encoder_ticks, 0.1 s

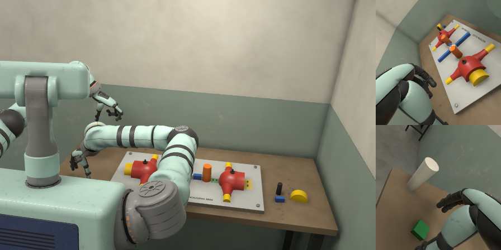R joints 98 27 -80 93 84 -59 53, 483 132 49, 0 0 -100, 52 85 0, 73, tips 13 -4 104, 18 82 106, 3 82 105. L joints 92 36 -42 58 129 -103 -9, 624 70 188, 0 0 -100, -15 99 0, 48, tips 0 8 102, 13 -68 93, 5 -37 62. Torso joints 193. Base. Camera -466 -357 760, 89 11 -45, 14 -99 4
3164,2350,1133,3104,3002,1375,2646,73,13,-4,104,18,82,106,3,82,105,3092,2460,1573,2708,3511,878,1941,48,0,8,102,13,-68,93,5,-37,62,193,0,0,2048

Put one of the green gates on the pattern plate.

3156,2348,1130,3105,2989,1379,2649,66,13,2,104,18,79,105,3,76,105,3092,2460,1573,2708,3511,878,1941,48,0,8,101,13,-68,93,5,-37,62,193,0,0,2048
